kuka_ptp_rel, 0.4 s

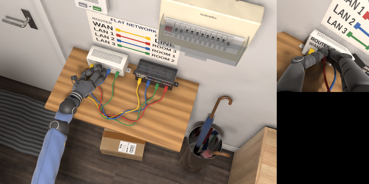R joints -8 11 10 99 14 -20 72, 770 -559 52, 88 -42 -23, -28 -84 46, 0, tips 0 -7 174, 15 1 174, -15 19 179. Torso joints 922. Base. Camera 35 -766 1432, 40 0 -91, 0 -100 0

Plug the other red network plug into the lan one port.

PTP_REL {A1 0.39, A2 0.04, A3 -0.01, A4 -0.32, A5 -0.05, A6 -0.06, A7 -0.03}
